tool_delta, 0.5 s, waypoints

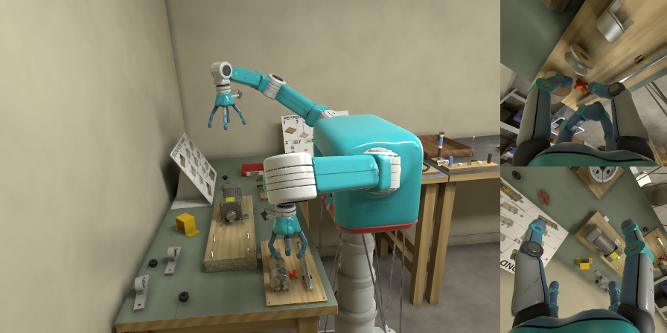R -119 261 1299, 0 100 0, 0 0 -100, 126, tips 0 -73 123, 72 0 123, 0 72 123, -72 0 123. L 67 567 786, 0 99 -17, 2 17 99, 0, tips 0 18 123, 30 0 123, 0 17 79, -30 0 123. Base. Camera 634, -3 33 94, 100 8 0

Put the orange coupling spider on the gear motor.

R500499500500500500500m500500500r500500500 L494489530499497476500i500500500m500500500r500500500 B500500500
